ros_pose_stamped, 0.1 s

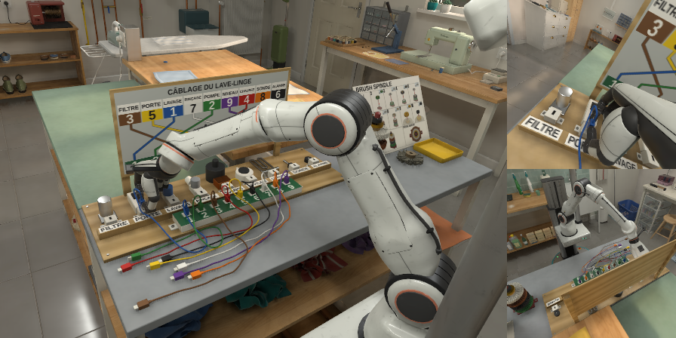R 742 321 44, 6 19 -98, 100 -6 5, 1, tips 22 50 154, 26 82 157, 9 64 88, -14 62 79, -32 60 72. Base. Camera -167 578 727, 70 -50 -51, -55 -83 6
pose: {position: {x: 0.7415, y: 0.3212, z: 0.0440}, orientation: {x: -0.724, y: -0.682, z: -0.086, w: 0.048}}
gripper: {position: 0.0012}
thumb: {thumb_x: 0.0219, thumb_y: 0.0504, thumb_z: 0.1544}
index: {index_x: 0.0259, index_y: 0.0816, index_z: 0.1570}
middle: {middle_x: 0.0090, middle_y: 0.0643, middle_z: 0.0881}
ring: {ring_x: -0.0142, ring_y: 0.0616, ring_z: 0.0788}
little: {little_x: -0.0318, little_y: 0.0596, little_z: 0.0715}
base: {forward: 0.0000, left: 0.0000, turn_left: 0.000}

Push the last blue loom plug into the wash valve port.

pose: {position: {x: 0.7408, y: 0.3207, z: 0.0354}, orientation: {x: -0.724, y: -0.683, z: -0.084, w: 0.048}}
gripper: {position: 0.0000}
thumb: {thumb_x: 0.0258, thumb_y: 0.0679, thumb_z: 0.1463}
index: {index_x: 0.0290, index_y: 0.0655, index_z: 0.1480}
middle: {middle_x: 0.0090, middle_y: 0.0643, middle_z: 0.0891}
ring: {ring_x: -0.0144, ring_y: 0.0620, ring_z: 0.0788}
little: {little_x: -0.0312, little_y: 0.0596, little_z: 0.0717}
base: {forward: 0.0000, left: 0.0001, turn_left: 0.000}
